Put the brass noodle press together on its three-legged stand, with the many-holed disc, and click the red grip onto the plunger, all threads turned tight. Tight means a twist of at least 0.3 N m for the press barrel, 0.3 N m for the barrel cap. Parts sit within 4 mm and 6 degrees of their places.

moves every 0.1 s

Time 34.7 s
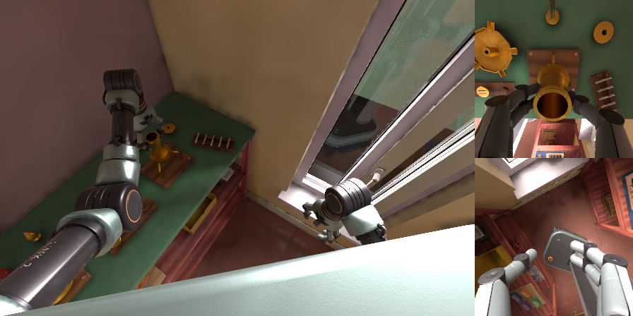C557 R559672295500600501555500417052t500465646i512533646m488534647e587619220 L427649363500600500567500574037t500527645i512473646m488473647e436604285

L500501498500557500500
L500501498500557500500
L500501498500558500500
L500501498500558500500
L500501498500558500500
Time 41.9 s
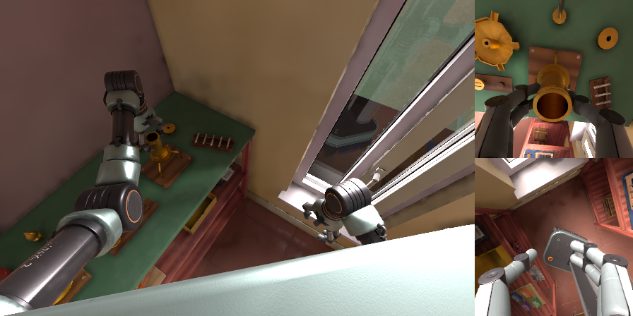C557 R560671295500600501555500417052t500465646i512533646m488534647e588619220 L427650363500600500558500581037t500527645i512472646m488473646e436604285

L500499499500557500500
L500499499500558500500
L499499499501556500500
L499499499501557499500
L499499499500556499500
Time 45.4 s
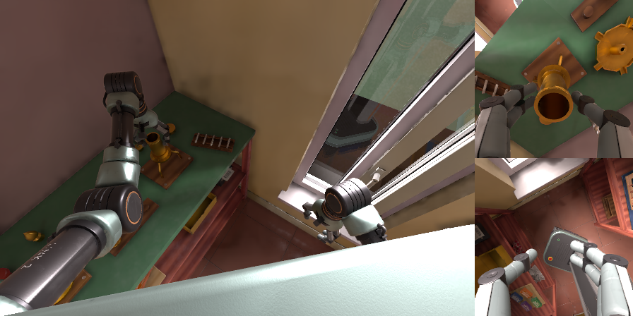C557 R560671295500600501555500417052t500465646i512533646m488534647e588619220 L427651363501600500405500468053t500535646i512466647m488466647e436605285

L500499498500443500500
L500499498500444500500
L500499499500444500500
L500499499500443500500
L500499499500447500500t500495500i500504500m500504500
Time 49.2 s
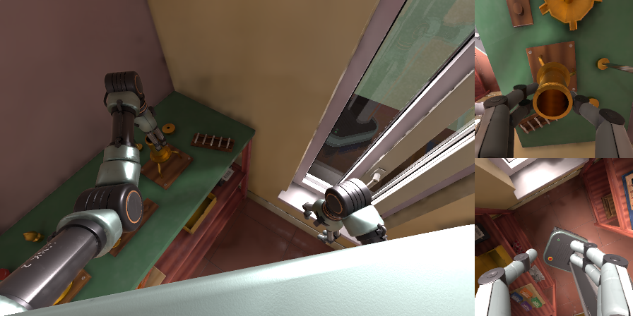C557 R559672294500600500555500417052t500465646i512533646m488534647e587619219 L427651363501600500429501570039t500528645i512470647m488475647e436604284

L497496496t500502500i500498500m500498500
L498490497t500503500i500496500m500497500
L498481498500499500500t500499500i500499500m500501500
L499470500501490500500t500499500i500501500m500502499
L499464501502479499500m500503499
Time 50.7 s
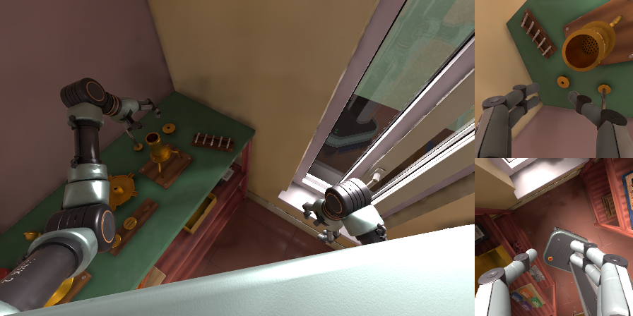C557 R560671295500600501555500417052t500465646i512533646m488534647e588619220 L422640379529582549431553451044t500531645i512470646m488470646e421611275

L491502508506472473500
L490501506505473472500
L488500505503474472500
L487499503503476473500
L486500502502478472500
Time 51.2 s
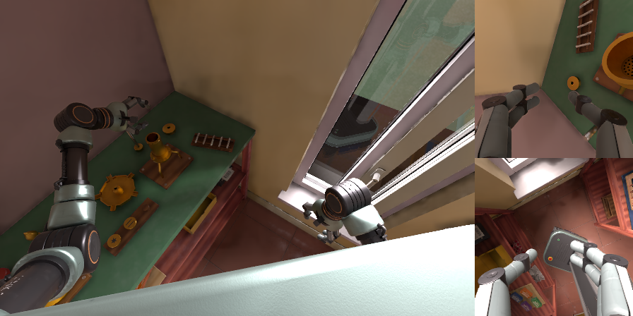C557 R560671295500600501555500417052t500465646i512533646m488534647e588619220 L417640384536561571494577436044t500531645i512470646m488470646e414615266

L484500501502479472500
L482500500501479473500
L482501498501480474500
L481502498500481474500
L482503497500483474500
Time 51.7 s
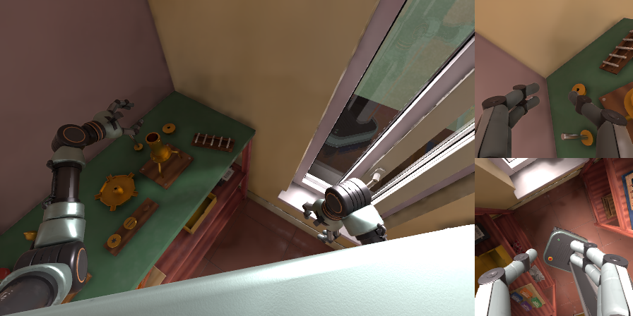C557 R560671295500600501555500417052t500465646i512533646m488534647e588619220 L407640385532543584555564446044t500531645i512470646m488470646e410617259

L481504497500483475500
L481506496499484475500
L482507496498485475500
L482509495498485475500
L485511495498486475500
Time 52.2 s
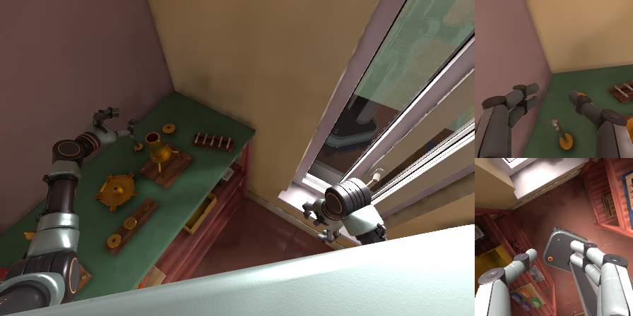C557 R560671295500600501555500417052t500465646i512533646m488534647e588619220 L397644383524532592590528467044t500531645i512470646m488470646e407618254

L488512496497488477500
L493509498498492483500
L497506499499495489500
L500503499499498494500
hold
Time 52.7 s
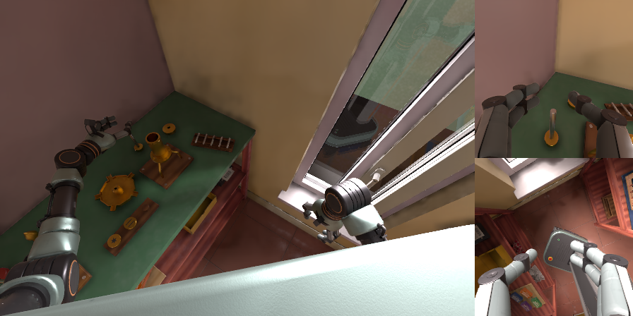C557 R560671295500600501555500417052t500465646i512533646m488534647e588619221 L393649383520529594598500479044t500531645i512470646m488470646e407618254

hold
L501505499500500501500t500496500i500503500m500503500
L501513499500500502500i500504500m500504500
L501524499t500496500
L500530499t500496500i500504500m500504500
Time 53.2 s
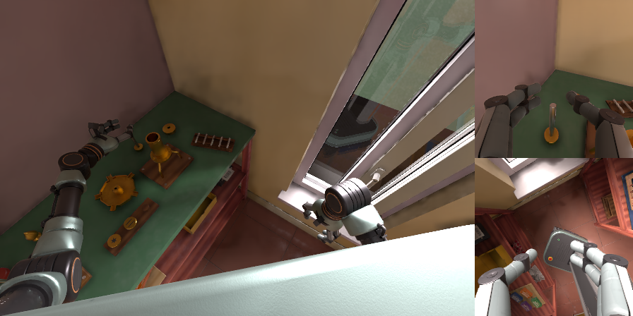C557 R560671295500600501555500417052t500465646i512533646m488534647e588619221 L393655383520530593598501479037t500527645i512473646m488473646e408618256

L500528499t500496500i500504500m500504500
L500519499t500496500i500504500m500504500
L500512499t500496500i500504500m500504500
L501507499t500496500i500504500m500504500
L501503499t500496500i500504500m500504500
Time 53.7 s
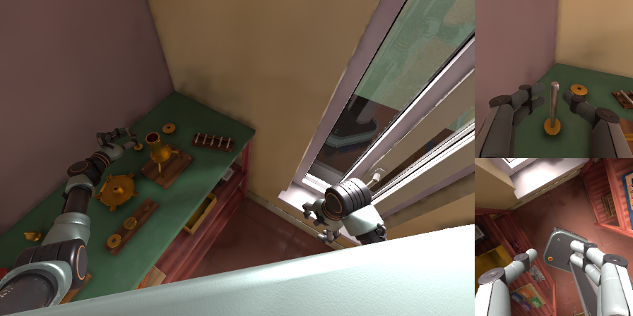C557 R560671295500600501555500417052t500465646i512533646m488534647e588619220 L393665383519529594598501479026t500521645i512479646m488479646e410617260

Lt500496500i500504500m500504500
Lt500496500i500504500m500504500
Lt500496500i500504500m500504500
Lt500496500i500504500m500504500
Lt500496500i500504500m500504500
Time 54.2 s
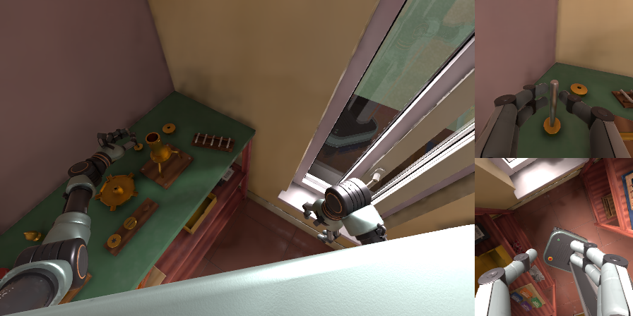C557 R560671295500600501555500417052t500465646i512533646m488534647e588619220 L393665383519530593598501479014t500515645i512484646m488485646e410616261

Lt500496500i500504500m500504500
Lt500496500i500504500m500504500
Lt500501500i500504500m500504500
L500497499t500498499i500501500m500501500
L500492499t500488495i500507497m500508497
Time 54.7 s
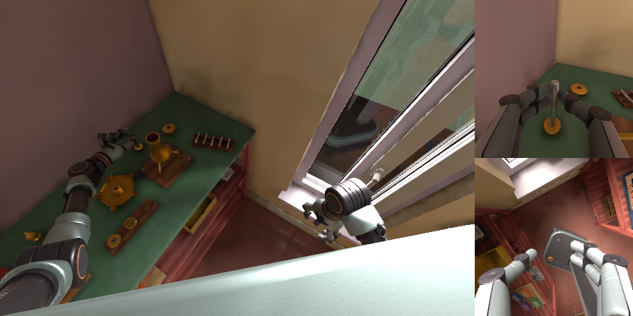C557 R560671295500600501555500417052t500465646i512533646m488534647e588619221 L393665383519530593598501479009t500514646i512488647m488488647e410617260

L502484498t500478490i500513494m500514494
L505474495501501500500t500475486i500518491m500518491
L510464491501504500500t500477487m500519491
L518461484500508500500i500519491m500520490
L524459482500513500500
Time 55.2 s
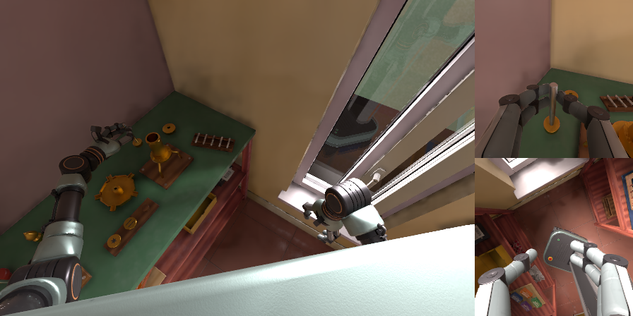C557 R560671295500600500555500417052t500465646i512533646m488534647e588619220 L398652379525530592596501474005t500510644i512489646m488488646e408620251

L523458485501516500500
L519454490501518500500
L515453493500519500500
L513453494500519499500
L513453493501520499500
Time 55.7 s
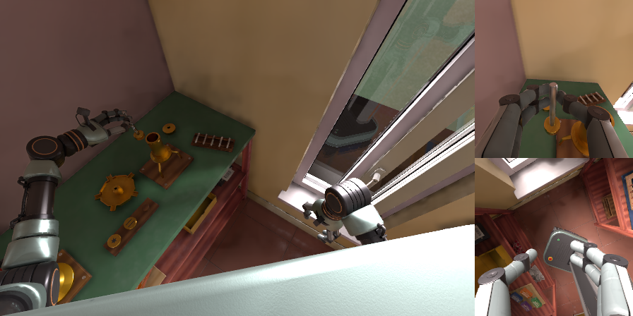C557 R560671295500600500555500417052t500465646i512533646m488534647e588619220 L407632373550531581585501448005t500510645i512489646m488488646e400616250

L514456490501520500500
L516461488500519500500
L521470485500519500500
L528483482500518500500
L531494482501516500500
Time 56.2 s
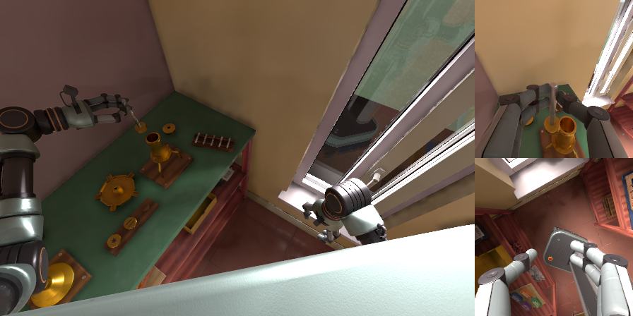C557 R560671295500600501555500417052t500465646i512533646m488534647e588619220 L416614367575531559562501421005t500510645i512489646m488488646e397610258

L526502486501511500500
L516504491500506500500
L508503495
hold
hold
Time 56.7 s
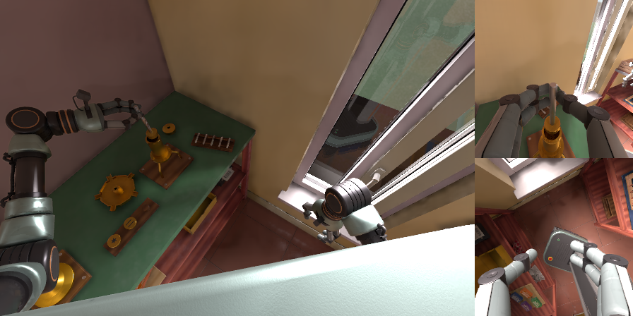C557 R560671295500600501555500417052t500465646i512533646m488534647e588619220 L426615362582531548550501413005t500510645i512489646m488488646e400612259

hold
L500499499500500501500
L500501498500500502500
L501502498500500503500
L501502498500500503500
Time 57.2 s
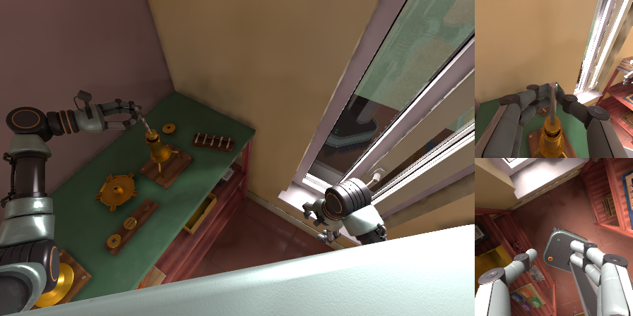C557 R560671295500600501555500417052t500465646i512533646m488534647e588619220 L426616362581533548550502413005t500510645i512489646m488488646e400612258

hold
hold
hold
hold
hold
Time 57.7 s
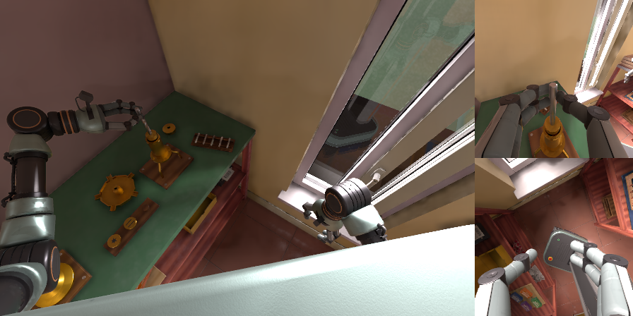C557 R560671295500600501555500417052t500465646i512533646m488534647e588619220 L426617362581534548550503413005t500510645i512489646m488488646e400612258

hold
hold
L501498498499501501500
L501499498499502502500
L501502499t500478489
L501506499500501500500
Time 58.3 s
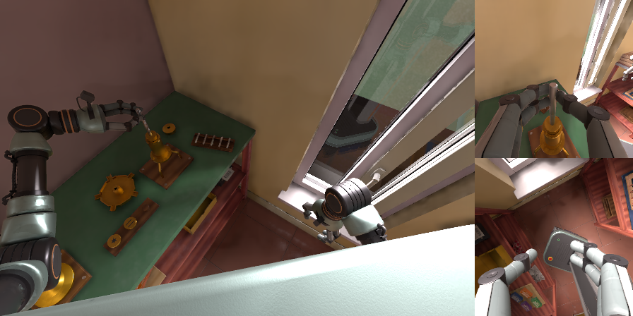C557 R560671295500600501555500417052t500465646i512533646m488534647e588619220 L426618362581536546548503413005t500510645i512489646m488488646e400612259

L501511499
L500517498
L500525498
L500532498
L501530499
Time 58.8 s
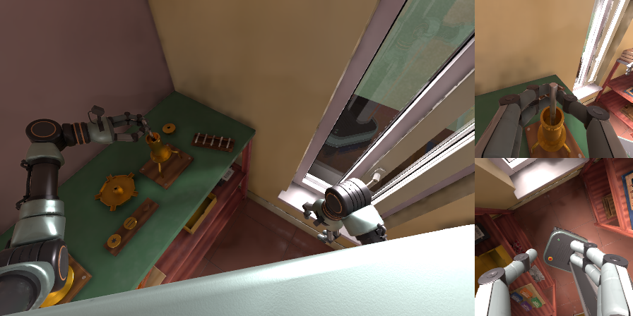C557 R560671295500600501555500417052t500465646i512533646m488534647e588619220 L426631362582536546548502412005t500511645i512489646m488488646e403613259

L501524499
L501515499
L500509498
hold
L500499499
L500499499
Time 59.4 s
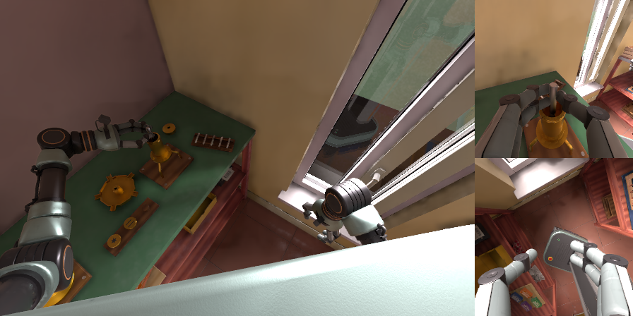C557 R560671295500600501555500417052t500465646i512533646m488534647e588619220 L426638362582535546548503412005t500511645i512489646m488488646e405614260

hold
Lt500483491i500515493m500515493
Lt500494498i500505498m500505498
L500498499t500501500i500499500m500499500
L501497499t500502500i500498500m500498500
L501495499t500503500i500497500m500497500
L501489498t500504500i500496500m500496500
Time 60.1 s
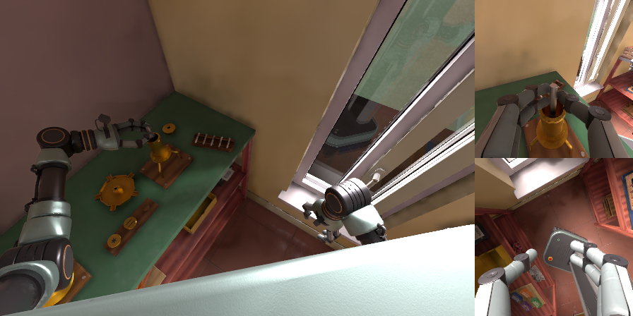C557 R560671295500600501555500417052t500465646i512533646m488534647e588619220 L426637362582536546548503412010t500514645i512486646m488486646e405614260

L500481498499500500500t500505500m500496500
L498473498495498499500t500512500i500489500m500489500
L494472496491496499500t500519500i500481500m500482500
L482491489483492502500t500524500i500476500m500476500
L470512483475489506500m500483500
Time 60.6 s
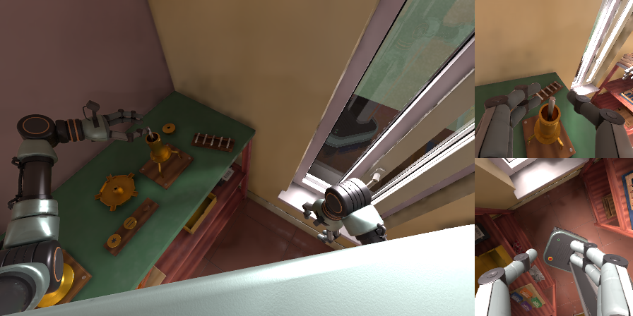C557 R560671295500600501555500417052t500465646i512533646m488534647e588619220 L422628360578543545554491416048t500533646i512468647m488468647e400613258

L462524478474488509500i500490500m500490500
L460527478477488510500
L459526477479488511500
L459525476480488512500
L458523475481487513500
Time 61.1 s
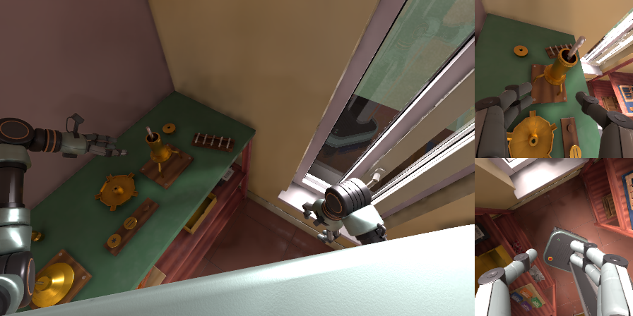C557 R560671295500600501555500417052t500465646i512533646m488534647e588619221 L400643348557574536574471440067t500543645i512458647m488459647e392609253

L458521475483487513500
L457519474484487512500
L456518472483486513500
L457516472484485513500
L456515471485484513500
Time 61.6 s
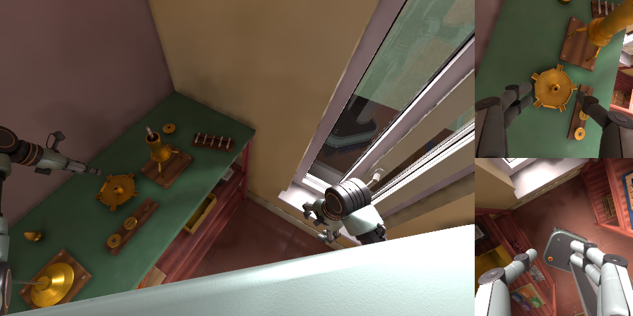C557 R560671295500600501555500417052t500465646i512533646m488534647e588619221 L376654334530593521593477470067t500543645i512458647m488459647e386607248

L457514470486483513500
L458514469486482513500
L460515470487480512500
L463518473489478512500
L475518481492481509500
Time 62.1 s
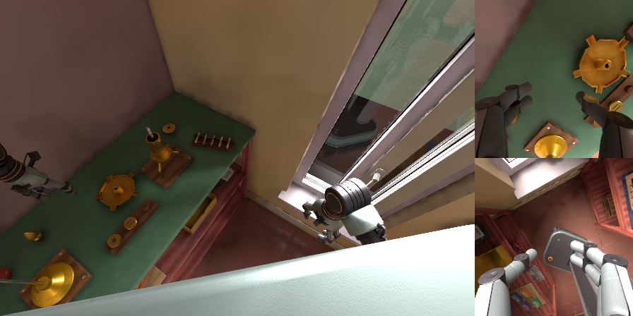C557 R560671295500600501555500417052t500465646i512533646m488534647e588619221 L353663319504600503599496509067t500543645i512458647m488458647e383605244

L488515490496487505500
L496508496499493502500
L500503498
hold
hold
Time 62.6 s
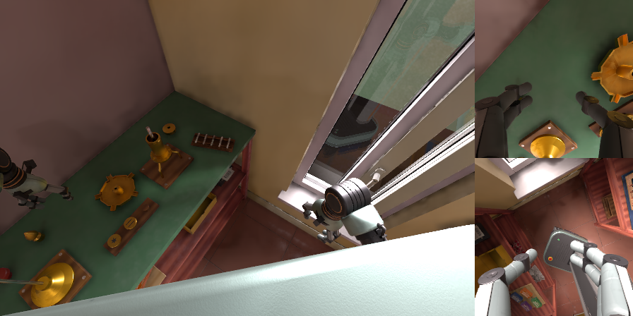C557 R560671295500600501555500417052t500465646i512533646m488534647e588619221 L349668316500600500598500522067t500543645i512458647m488458647e384606244

hold
hold
hold
L501498500
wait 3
B503499496
B510495485
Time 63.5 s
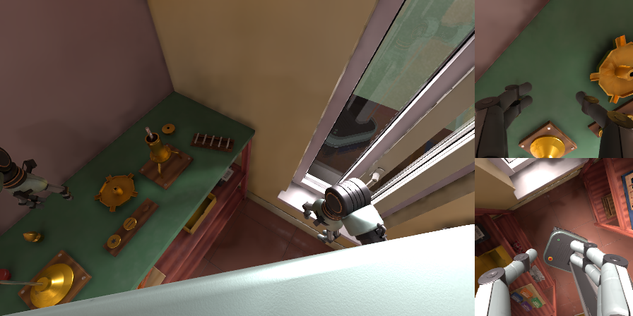C557 R560671296500600501555500417052t500465646i512533646m488534647e588619221 L349667317500600500598500522067t500543645i512458647m488458647e384606245

B521490469
B531485453
B539481441
B543479434
B547477428
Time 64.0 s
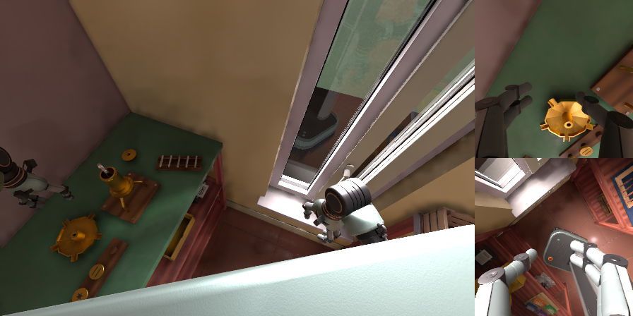C557 R560672295500600500555500417052t500465646i512533646m488534647e588619220 L350668316500600500598500522067t500543645i512458647m488458647e384606239

B545477431
L501498497 B543478434
B535482445
B527487457
B518491472
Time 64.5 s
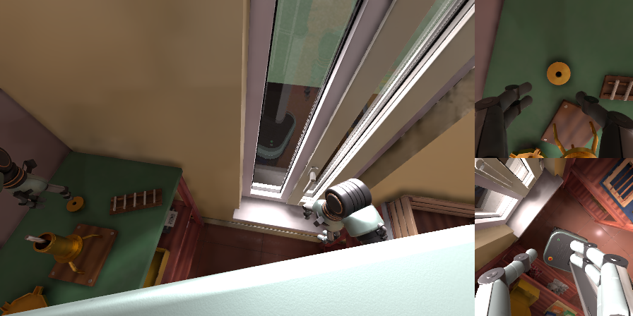C558 R559672294500600500555500417052t500465646i512533646m488534647e587619218 L349667315499600499598501522067t500543645i512458647m488458647e383605240

B507497488
hold
hold
hold
hold
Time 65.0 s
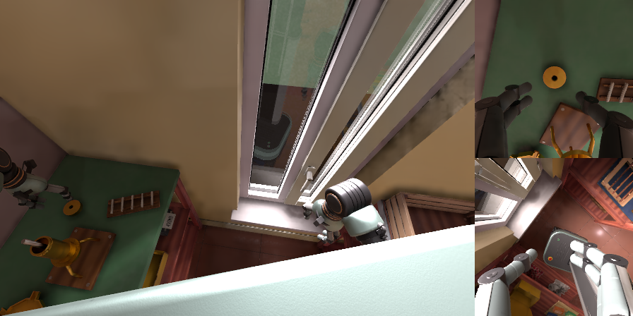C557 R560671296500600501555500417052t500465646i512533646m488534647e588619222 L349668317500600500598500522067t500543645i512458647m488458647e385606246

hold
hold
hold
hold
hold
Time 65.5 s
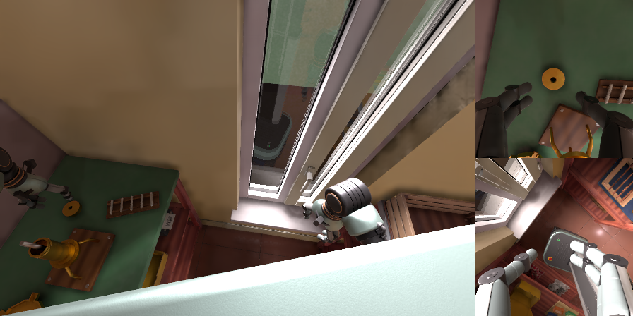C557 R560671295500600501555500417052t500465646i512533646m488534647e588619221 L349668316500600500598500522067t500543645i512458647m488458647e384606245

L501506499500498500500
L501515500500495500500
L501527500500491500500
L500535500500488500500t500496500i500504500m500504500
L500534499500488500500t500495500i500505500m500505500
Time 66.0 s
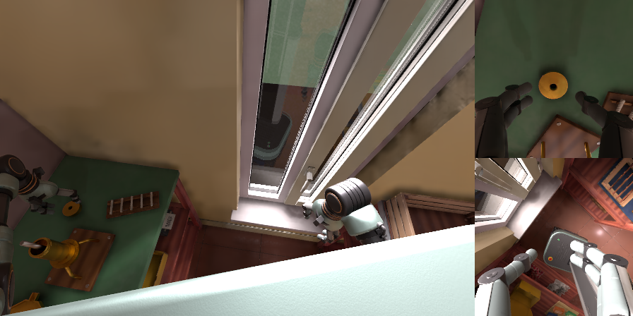C557 R560671295500600501555500417052t500465646i512533646m488534647e588619221 L349680316500600500594500535064t500541646i512460647m488460647e388608248

L500527499501491501500t500495500i500505500m500505500
L501518499501495501500t500495500i500505500m500505500
L501510499t500495500i500505500m500505500
Lt500495500i500505500m500505500
L501500499t500499500i500505500m500505500
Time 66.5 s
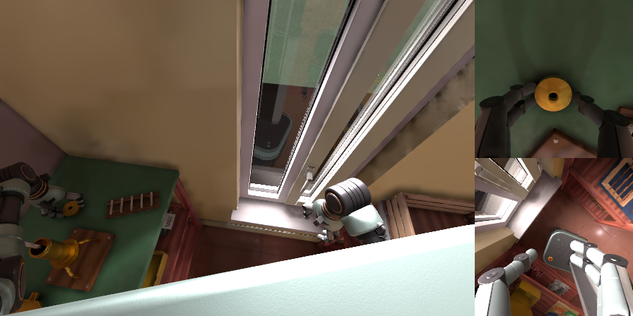C557 R560671295500600501555500417052t500465646i512533646m488534647e588619221 L349688316500600500591500541053t500536646i512465647m488466647e390609251

Lt500495499i500504499m500504499
Lt500481495i500514497m500513497
Lt500469490i500522494m500522494
Lt500466488i500526493m500525493
L500498499t500466487i500527492m500527492
L500493500
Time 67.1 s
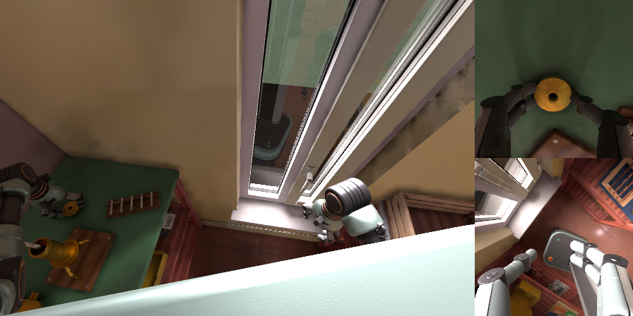C557 R560671295500600501555500417052t500465646i512533646m488534647e588619221 L349687316500600500591500541048t500533645i512467646m488468646e390609251

L501487500500499500500
L504481502500495500500t500467488
L508476506500490499500
L516470514500486499500
L523467522500485500500
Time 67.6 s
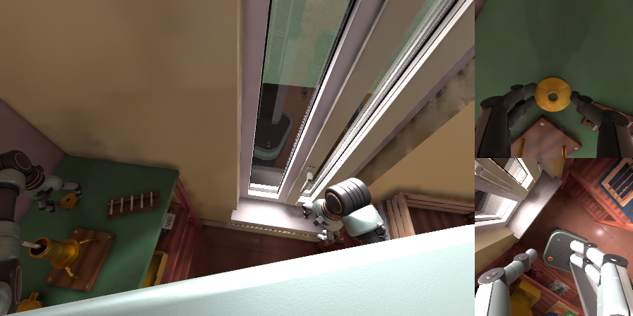C557 R560671295500600501555500417052t500465646i512533646m488534647e588619221 L354676321500600500584500555048t500533645i512467646m488468646e390608250

L528466525499486500500
L530465526499486500500
L529466526500486500500
L527469523501485500500
L522474518501485500500
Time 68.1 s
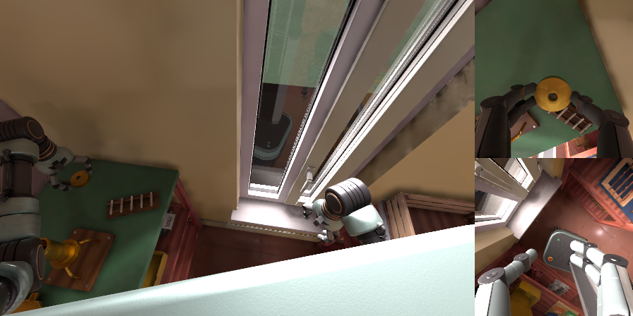C557 R560671295500600500555500417052t500465646i512533646m488534647e588619220 L368659334500600500566500575048t500533645i512467646m488468646e395609259

L516480512500485500500
L509489506500489500500
L504495502500493500500
hold
hold
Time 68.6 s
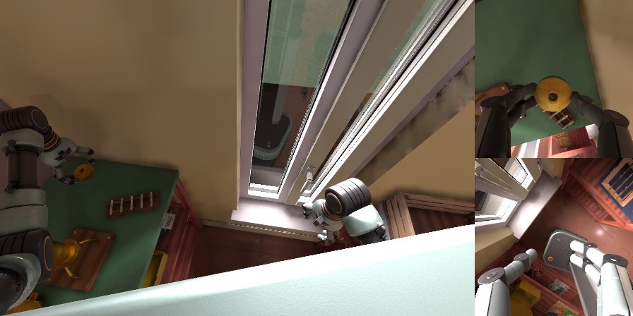C557 R560671295500600501555500417052t500465646i512533646m488534647e588619220 L372655337500600500554500584048t500533645i512467646m488468646e398608262

hold
hold
hold
L500499498
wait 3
B498501503
B491504514
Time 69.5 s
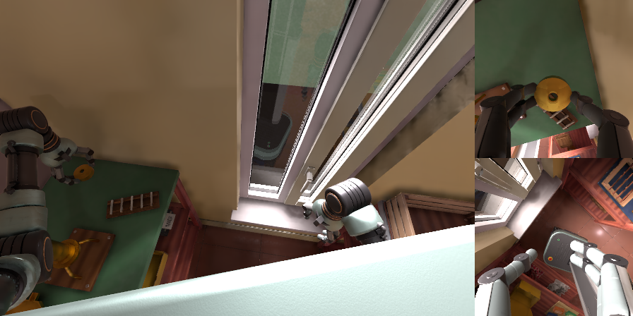C557 R560671295500600500555500417052t500465646i512533646m488534647e588619220 L371656336500600500554500584048t500533645i512467646m488468646e397609262

B481507528
B472511542
B463514555
B457516564
B453516569
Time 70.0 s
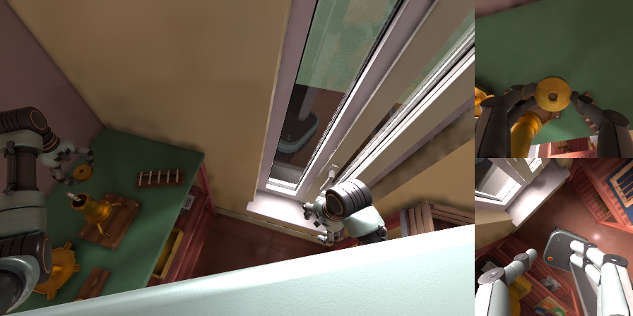C557 R560671294500600500555500417052t500465646i512533646m488534647e588618218 L371656335500600500554500584048t500533645i512467646m488468646e396609255

B451517573
B452516573
B454516571
B460514561
B465513553
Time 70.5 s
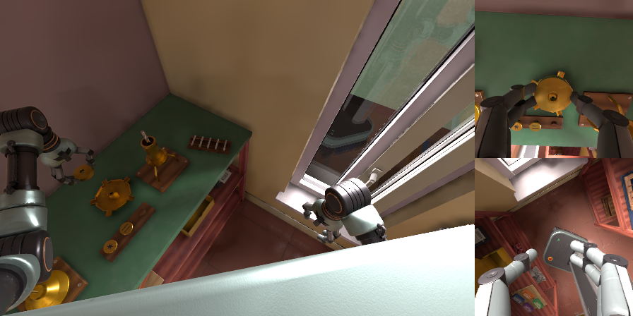C557 R560671295501600501555500417052t500465646i512533646m488534647e588619221 L372656337500600500554500584048t500533645i512467646m488468646e398609263

B474509539
B484506525
B494502510
hold
hold
